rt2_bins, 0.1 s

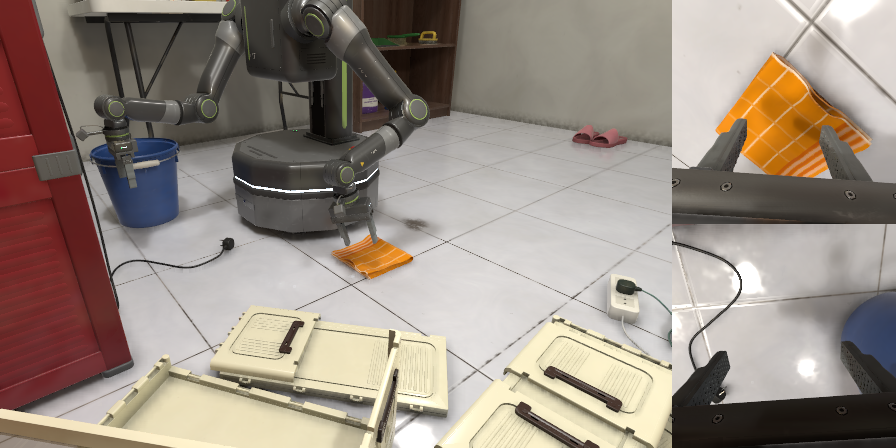R 581 -95 230, 0 0 -100, 0 -100 0, 110. L 123 447 92, -26 13 -96, 53 -81 -26, 72. Camera 820 1244 634, -55 -72 -42, -79 61 -1

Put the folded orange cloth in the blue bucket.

0 128 128 128 128 128 128 0 121 130 128 120 119 102 89
